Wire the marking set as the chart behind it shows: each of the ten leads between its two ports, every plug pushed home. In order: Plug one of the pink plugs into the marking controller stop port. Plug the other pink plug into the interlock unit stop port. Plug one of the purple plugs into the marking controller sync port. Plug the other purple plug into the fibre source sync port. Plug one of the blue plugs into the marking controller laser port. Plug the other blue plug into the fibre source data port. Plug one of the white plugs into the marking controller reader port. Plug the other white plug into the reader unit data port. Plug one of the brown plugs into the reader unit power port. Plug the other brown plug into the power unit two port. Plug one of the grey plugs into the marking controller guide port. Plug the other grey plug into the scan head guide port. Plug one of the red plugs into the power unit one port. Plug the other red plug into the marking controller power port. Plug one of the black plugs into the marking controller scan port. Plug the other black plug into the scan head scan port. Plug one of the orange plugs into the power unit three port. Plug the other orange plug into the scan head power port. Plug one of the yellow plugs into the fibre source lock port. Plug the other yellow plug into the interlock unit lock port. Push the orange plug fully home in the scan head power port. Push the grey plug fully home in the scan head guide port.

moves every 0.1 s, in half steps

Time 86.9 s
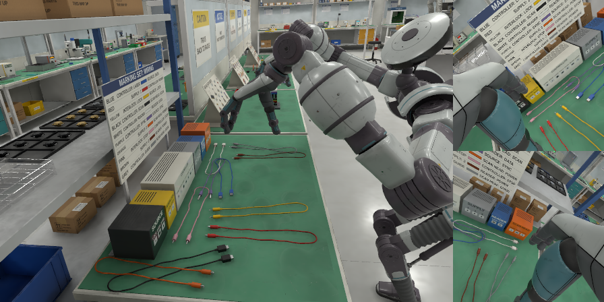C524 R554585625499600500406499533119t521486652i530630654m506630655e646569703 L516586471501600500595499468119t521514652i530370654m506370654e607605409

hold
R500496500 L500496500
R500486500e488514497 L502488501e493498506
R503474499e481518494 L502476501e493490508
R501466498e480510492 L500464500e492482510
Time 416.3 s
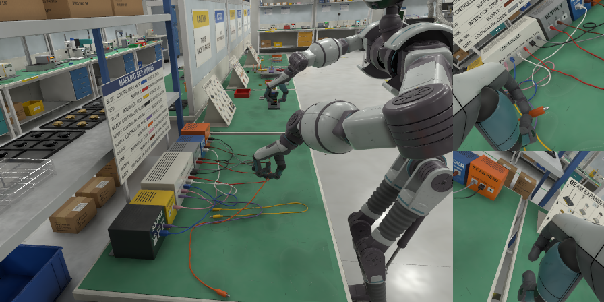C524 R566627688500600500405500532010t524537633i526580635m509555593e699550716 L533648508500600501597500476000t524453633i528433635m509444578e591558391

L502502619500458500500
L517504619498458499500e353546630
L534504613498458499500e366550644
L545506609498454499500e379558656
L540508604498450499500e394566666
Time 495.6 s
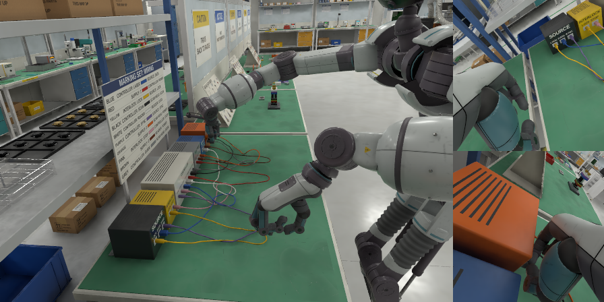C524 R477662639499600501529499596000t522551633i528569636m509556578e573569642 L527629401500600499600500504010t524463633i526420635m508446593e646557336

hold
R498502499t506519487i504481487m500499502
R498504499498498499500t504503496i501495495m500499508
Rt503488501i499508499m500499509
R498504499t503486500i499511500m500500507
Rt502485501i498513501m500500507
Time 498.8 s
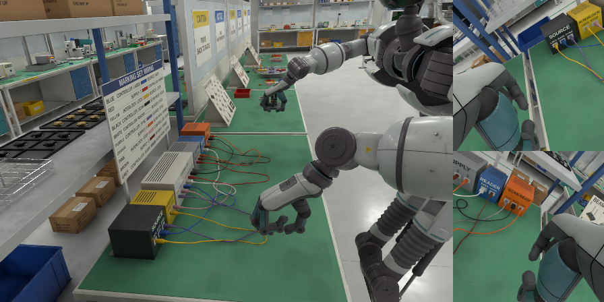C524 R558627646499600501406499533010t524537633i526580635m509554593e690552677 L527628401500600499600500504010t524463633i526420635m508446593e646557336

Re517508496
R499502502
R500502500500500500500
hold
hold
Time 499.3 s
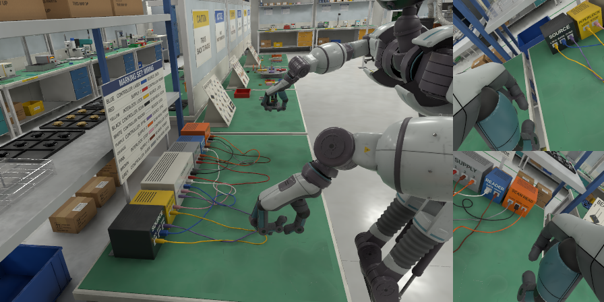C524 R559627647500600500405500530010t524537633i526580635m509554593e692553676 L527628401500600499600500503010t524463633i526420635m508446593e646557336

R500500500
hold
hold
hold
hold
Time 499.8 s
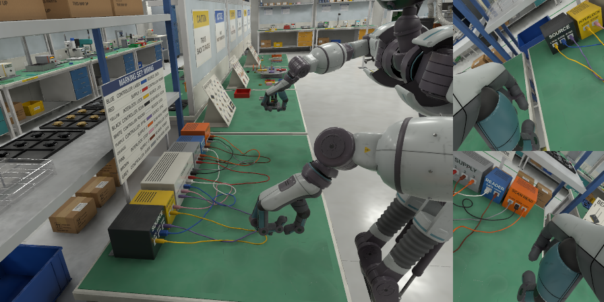C524 R559627647500600499405500530010t524537633i526580635m509554593e692553676 L527628401500600499600500504010t524463633i526420635m508446593e646557336

hold
hold
hold
hold
hold
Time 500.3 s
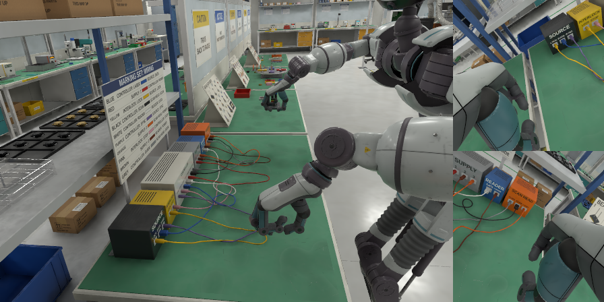C524 R559627647500600499405500530010t524537633i526580635m509554593e692553676 L527628401500600499600500504010t524463633i526420635m508446593e646557336

done
